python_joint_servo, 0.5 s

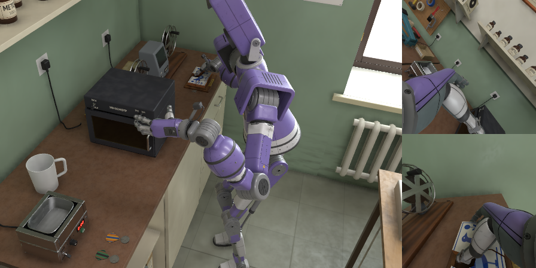R joints -14 9 62 111 4 -53 92, 134 -661 38, 59 -35 -73, -51 -86 0, 51, tips 15 2 125, 14 91 126, 6 45 62, -10 43 56. L joints 31 47 29 125 88 -70 77, 436 256 421, 27 -95 -17, -95 -29 11, 96, tips 15 12 123, 21 -106 124, 4 -106 125, -13 -107 122. Torso joints 495. Base. Camera 470 1321 1205, -14 -76 -63, -99 15 4
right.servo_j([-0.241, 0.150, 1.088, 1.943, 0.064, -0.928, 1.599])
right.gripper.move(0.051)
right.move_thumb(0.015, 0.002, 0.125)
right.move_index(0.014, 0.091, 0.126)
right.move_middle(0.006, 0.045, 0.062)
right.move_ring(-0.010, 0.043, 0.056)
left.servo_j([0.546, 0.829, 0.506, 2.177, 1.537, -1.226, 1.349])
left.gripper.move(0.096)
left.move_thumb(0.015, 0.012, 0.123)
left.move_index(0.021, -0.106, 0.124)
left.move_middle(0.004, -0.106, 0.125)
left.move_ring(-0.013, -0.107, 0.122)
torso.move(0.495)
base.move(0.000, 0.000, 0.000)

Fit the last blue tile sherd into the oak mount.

right.servo_j([-0.238, 0.148, 1.086, 1.937, 0.060, -0.921, 1.599])
right.gripper.move(0.056)
right.move_thumb(0.015, -0.002, 0.124)
right.move_index(0.014, 0.096, 0.125)
right.move_middle(0.006, 0.044, 0.064)
right.move_ring(-0.010, 0.042, 0.058)
